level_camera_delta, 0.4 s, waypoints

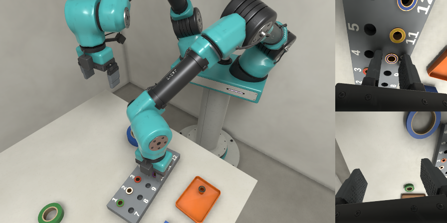R -211 387 560, 0 100 0, 88 0 -47, 94. L -40 586 342, 0 100 1, 87 0 -50, 31. Camera 632, 0 69 72, 100 0 0

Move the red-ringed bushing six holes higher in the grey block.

R500500500 L450498485
